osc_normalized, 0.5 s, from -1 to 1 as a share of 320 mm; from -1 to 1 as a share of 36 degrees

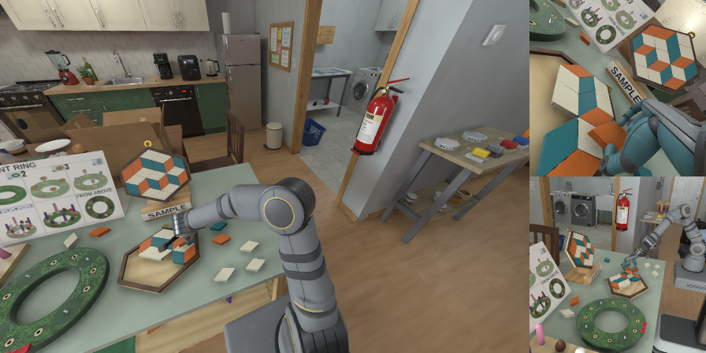R 473 256 857, -1 3 -100, 97 23 0, 21, tips 14 16 91, 14 61 92, 6 38 54. Base. Camera 19 127 1449, 72 -30 -63, -38 -93 0

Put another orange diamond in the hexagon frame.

[-0.123, 0.191, -0.020, 0.017, -0.006, 0.292, 0.85, 0.000, 0.000, 0.000, 0.000, 0.000, 0.000, 0.000, 0.000, 0.000, 0.000, 0.000, 0.000]
